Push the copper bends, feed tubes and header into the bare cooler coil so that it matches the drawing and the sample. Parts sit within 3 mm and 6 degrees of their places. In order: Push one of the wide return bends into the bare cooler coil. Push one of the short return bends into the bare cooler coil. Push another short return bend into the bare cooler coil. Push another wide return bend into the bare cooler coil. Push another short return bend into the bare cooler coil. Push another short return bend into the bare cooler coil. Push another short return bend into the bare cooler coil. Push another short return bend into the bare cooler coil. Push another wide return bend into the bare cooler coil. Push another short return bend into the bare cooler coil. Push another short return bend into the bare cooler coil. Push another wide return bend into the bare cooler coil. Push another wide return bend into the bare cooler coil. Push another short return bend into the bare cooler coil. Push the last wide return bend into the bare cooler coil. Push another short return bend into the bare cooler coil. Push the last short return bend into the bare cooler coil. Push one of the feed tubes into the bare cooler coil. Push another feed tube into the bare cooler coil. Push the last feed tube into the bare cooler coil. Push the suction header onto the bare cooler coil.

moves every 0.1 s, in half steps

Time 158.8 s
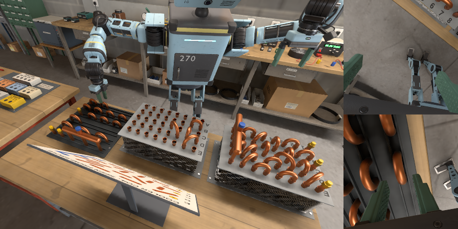C543 R393661454500600500534500594036e395567520 L623570409500600500400500497110e670544462

R498526500
R496536502
R496538502500502500500
R498534502
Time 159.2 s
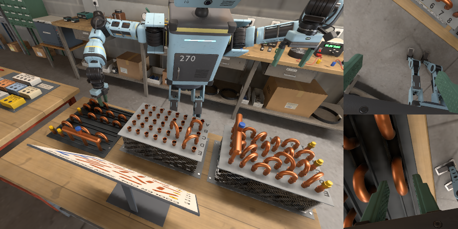C543 R392668454500600500534500594036e394568516 L623570409500600500400500497110e670544462

R496526500
R498514500
hold
hold
R500500502500500500464
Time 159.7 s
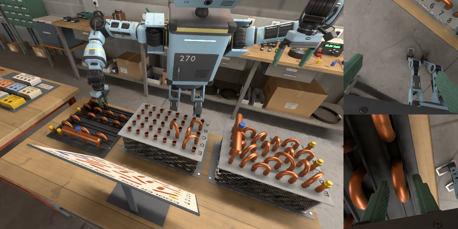C543 R392671454500600500534500594036e393568514 L623570409500600500400500497110e670544462

hold
hold
hold
hold
hold
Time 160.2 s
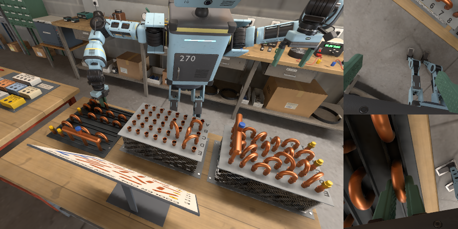C543 R392671455500600500534500594014e393568514 L623570409500600500400500497110e670544462

R500496500
R502480498e503502514
R510460495e505496520
R537448484e505498518
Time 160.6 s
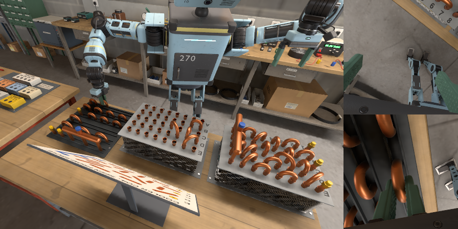C543 R394665454500600500534500594014e394568517 L623570409500600500400500497110e670543462

R564444474
R583442463
R589444460
R591448460
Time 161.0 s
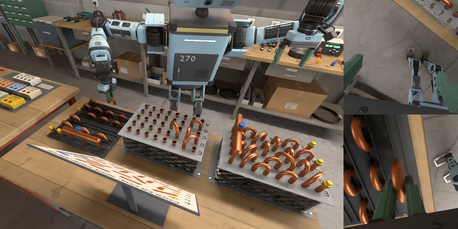C543 R412653446500600500534500594014e394568515 L623570409500600500400500497110e670544462

R591450462
R591448462
R591448460
R591448462
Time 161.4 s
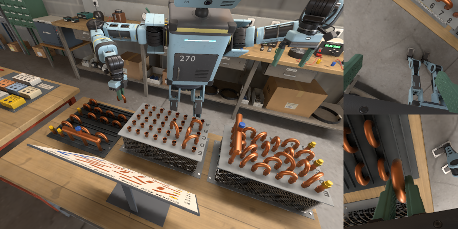C543 R431642437500600500534500594014e392570503 L623570409500600500400500497110e670544462

R591450462
R591452460
R593456460
R597460458e522500383
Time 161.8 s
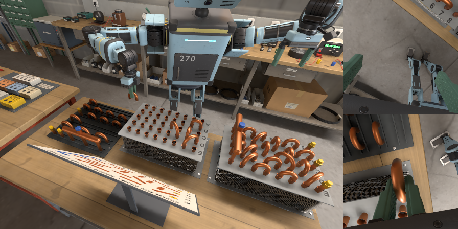C543 R451632429500600500534500594014e393572482 L623570409500600500400500497110e670544462

R597466458
R599472459
R601482459
R601488459
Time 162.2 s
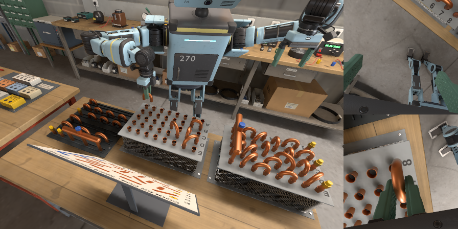C543 R473626419500600500535500594014e402571455 L623570409500600500400500497110e670544462

R603492459e575494395
R603496459e583494403
R603498457e586498414
R603502457e589500422
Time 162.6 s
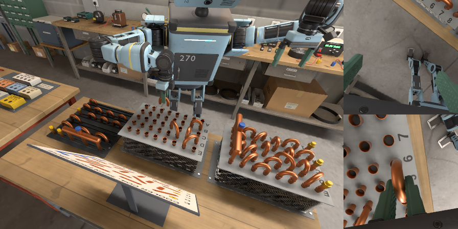C543 R495626410500600500535500594014e419571434 L623570409500600500400500497110e670544462

R601500457
R601500459
R601500459
R593504462
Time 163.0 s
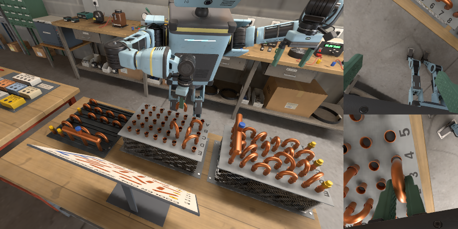C543 R517626401500600500534500594014e440571420 L623570409500600500400500497110e670544462

R578510467
R548520479
R519528491
R502520498
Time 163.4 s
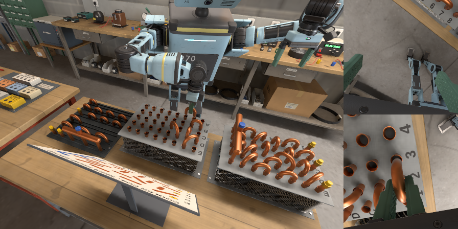C543 R526631397500600500534500594014e452573416 L623570409500600500400500497110e670544462

hold
hold
hold
R500508498
R500514496
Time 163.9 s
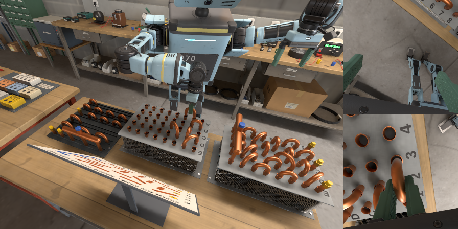C543 R526631397500600499534501594014e452574416 L623570409500600500400500497110e670544462

R500514498
R500510500
R500512500
R500514500
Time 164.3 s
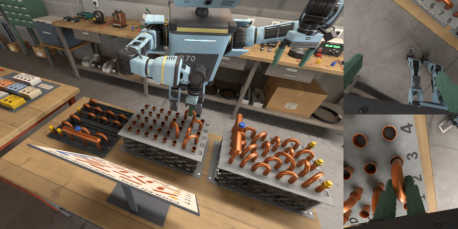C543 R526634396500600500534500594014e452576416 L623570409500600500400500497110e670544462

R500518500
R500518498
R500512500
hold
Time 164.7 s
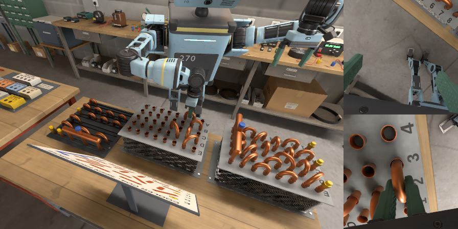C543 R526637396500600500534500594014e452577416 L623570409500600500400500497110e670544462

hold
R500508500502500500510
hold
hold
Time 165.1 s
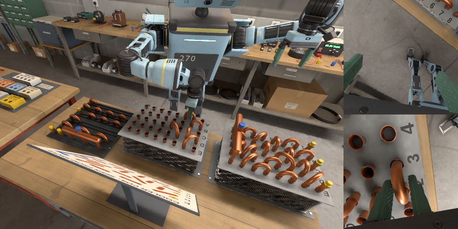C543 R526638396500600500534500594024e452578416 L623570409500600501400500497110e670544462

hold
R500496500
R500480500
R498462500
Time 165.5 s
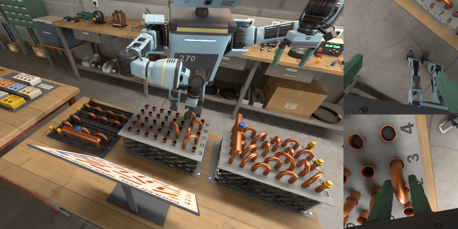C543 R526636396500600500534500594024e452577416 L623570409500600500400500497110e670544462

R490452505
R473452512e471468508
R442468524
R413486534500500500512
